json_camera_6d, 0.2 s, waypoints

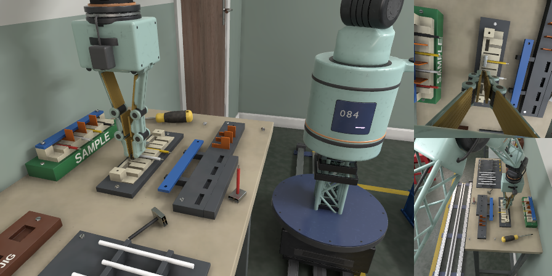R -150 13 606, 2 89 46, 95 12 -28, 7. Base. Camera 336, -2 -89 -46
{"arm": {"position": [-0.150, 0.013, 0.606], "rotation": [0.303, -0.444, 0.843, 0.953, 0.121, -0.278], "gripper": 0.007}, "base": [0.000, 0.000, 0.000]}

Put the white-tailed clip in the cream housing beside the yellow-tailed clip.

{"arm": {"position": [-0.150, 0.017, 0.608], "rotation": [0.303, -0.444, 0.843, 0.953, 0.122, -0.278], "gripper": 0.000}, "base": [0.000, 0.000, 0.000]}
